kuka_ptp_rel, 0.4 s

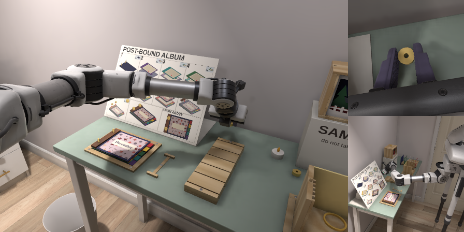R joints -17 81 94 92 140 72 -76, 866 -285 57, 67 -9 -74, -13 -99 0, 22. Torso joints 631. Base. Camera 131 -333 468, 83 29 -48, 34 -94 1

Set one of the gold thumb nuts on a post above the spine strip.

PTP_REL {A1 -9.24, A2 0.70, A3 1.63, A4 20.92, A5 2.33, A6 11.99, A7 -10.97}
GRIP(0.0)
